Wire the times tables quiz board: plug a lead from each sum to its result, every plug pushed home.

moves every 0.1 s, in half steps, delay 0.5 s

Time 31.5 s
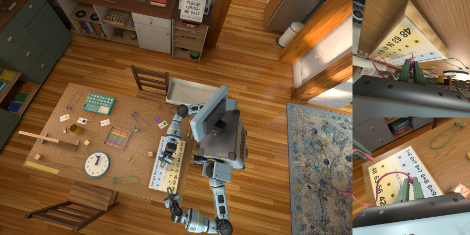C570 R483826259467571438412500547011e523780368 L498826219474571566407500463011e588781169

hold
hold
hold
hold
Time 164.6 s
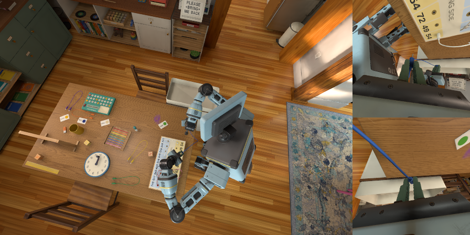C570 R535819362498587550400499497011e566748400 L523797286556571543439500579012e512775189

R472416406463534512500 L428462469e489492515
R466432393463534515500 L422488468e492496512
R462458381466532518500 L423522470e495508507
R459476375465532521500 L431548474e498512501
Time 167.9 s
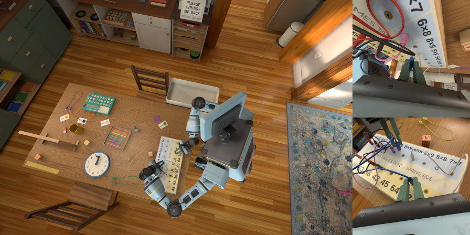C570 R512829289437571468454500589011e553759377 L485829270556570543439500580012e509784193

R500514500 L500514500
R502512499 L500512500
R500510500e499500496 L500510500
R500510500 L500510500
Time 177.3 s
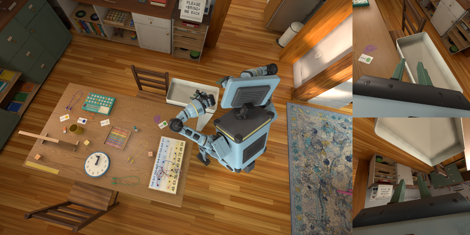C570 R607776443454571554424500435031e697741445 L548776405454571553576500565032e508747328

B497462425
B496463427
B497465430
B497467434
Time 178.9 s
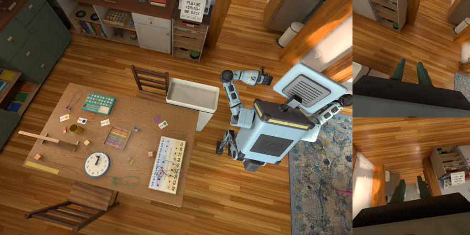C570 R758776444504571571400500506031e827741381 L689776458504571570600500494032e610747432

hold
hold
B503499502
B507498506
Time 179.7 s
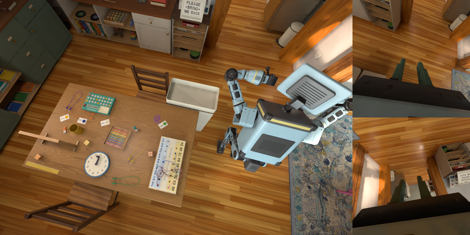C570 R767776440508571570401500511031e834741372 L699776457507571570599500489032e620747436

B527493524
B531493528
B534492531
B538491533
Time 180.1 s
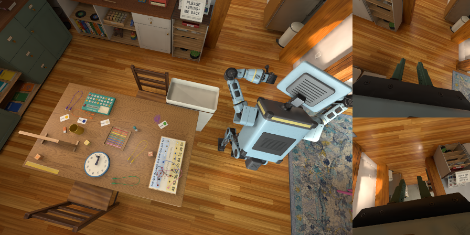C570 R765776447506571571400500508031e835741380 L697776462505571570600500493032e619747437

B542491537
B545490540
B548489543
B551489545
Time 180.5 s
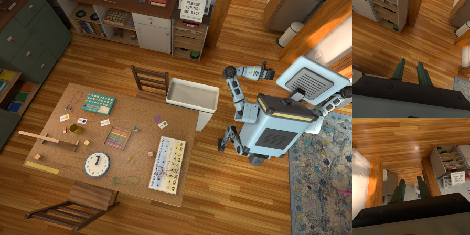C570 R762776462500571571400500500031e836741399 L693776472500571570600500500032e617747442

B554489548
B556488550
B559487553
B562487555
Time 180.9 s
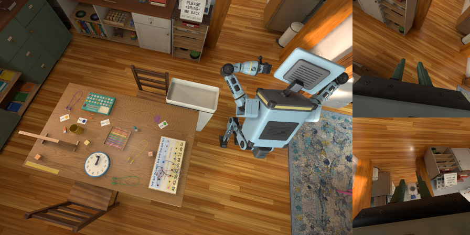C570 R754776485492571570401500489031e835741429 L684776487492571570599500511032e613747448

B564487557
B566487558
B568486560
B570486562
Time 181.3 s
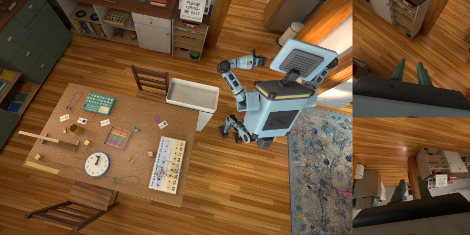C570 R743776509483571569403500476031e829741468 L673776502483571568597500524032e607747455

B571486563
B572486564
B573485565
B574485565
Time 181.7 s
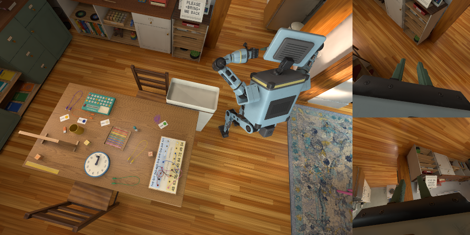C570 R723776538472571565408500460031e815741513 L656776520472571565592500540032e598747462

B575485566
B576485567
B576485567
B575485566
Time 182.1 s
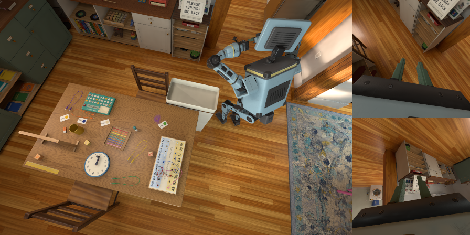C570 R691776570459571558419500442031e790741559 L629776538459571557581500558032e587747468

B574486566
B574486566
B574485565
B573485564
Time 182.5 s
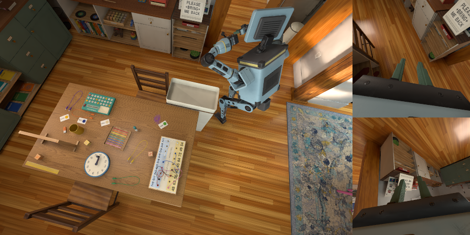C570 R656776593448571548432500427031e756741602 L602776549448571548568500573032e574747473

B571486563
B570486562
B569486561
B567486560
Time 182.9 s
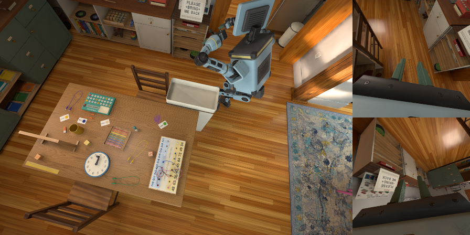C570 R618776609440571537448500415031e713741637 L573776555440571537552500585032e560747474

B565487558
B562487555
B560488553
B557488551
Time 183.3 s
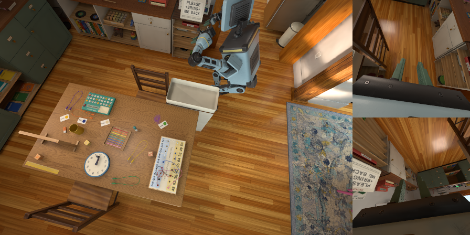C570 R578776616434571525465500406031e666741662 L545776555434571525535500594032e547747473

B555488549
B552489546
B549489543
B546490541
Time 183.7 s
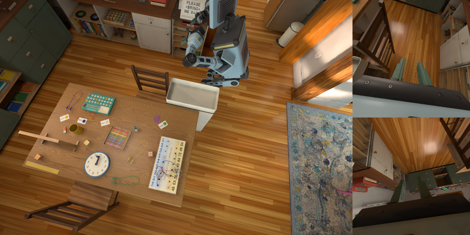C570 R542776617431571514481500402031e620741677 L520776550431571513519500598032e536747470

B542490538
B539491535
B535492531
B532493528
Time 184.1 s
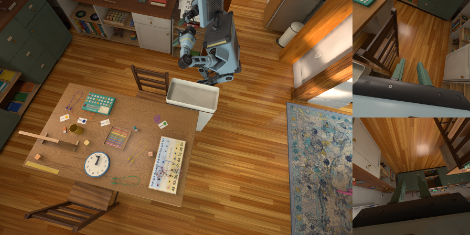C570 R512776612429571503495500400031e580741683 L499776543430571503504500600032e527747466

B528493525
B524494522
B520495518
B517496515
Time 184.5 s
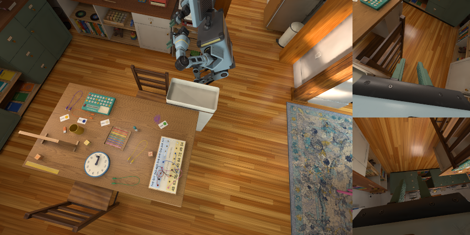C570 R490776605429571495507500400031e548741684 L485776535430571495493500600032e520747462

B513497511
B509498508
hold
hold
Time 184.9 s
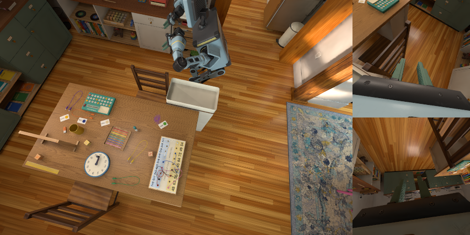C570 R477776600430571491513500401031e526741682 L476776530430571490487500599032e516747459

hold
hold
hold
hold
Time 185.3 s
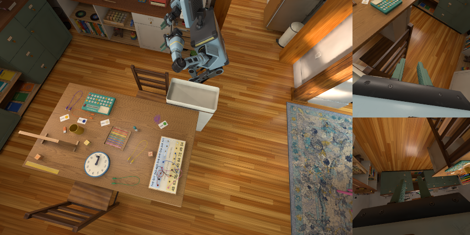C570 R469776597430571488517500401031e516741680 L472776527431571488483500599032e514747457

B502499501
B505497503
B509495505
B513493507
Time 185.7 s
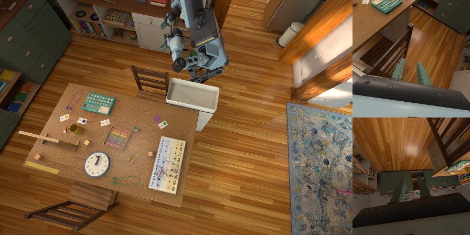C570 R470776597430571488517500401031e516741680 L472776527431571488483500599032e514747457

B516491509
B519490511
B523488513
B527486515
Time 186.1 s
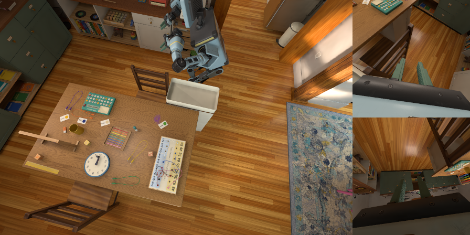C570 R469776597430570488517500402031e515741681 L471776527431571487482500598032e514747457

B530484518
B534482519
B537481521
B540479522
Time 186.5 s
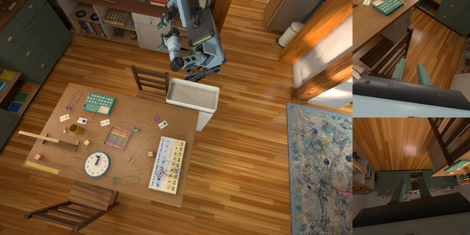C570 R460776597430571486520500402031e505741682 L465776527431571485480500598032e510747459

B542478524
B545476526
B548475528
B551474529
